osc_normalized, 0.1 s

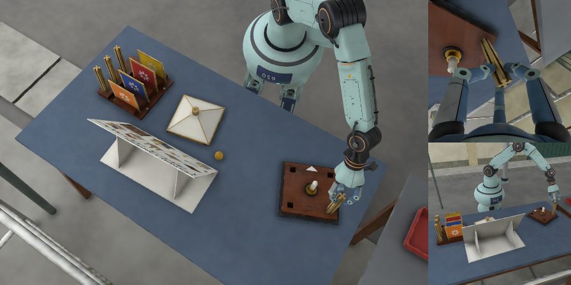R 545 333 168, 40 6 -92, 90 15 40, 19, tips 0 -18 146, 15 9 148, -15 9 148. Base. Camera 1073 67 1404, -43 -14 -89, -31 95 0

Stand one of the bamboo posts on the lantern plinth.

[0.000, 0.001, -0.015, 0.000, 0.000, 0.000, 0.94, 0.000, 0.000, 0.000, 0.000, 0.000, 0.000, 0.000, 0.000, 0.000, 0.000, 0.000, 0.000]
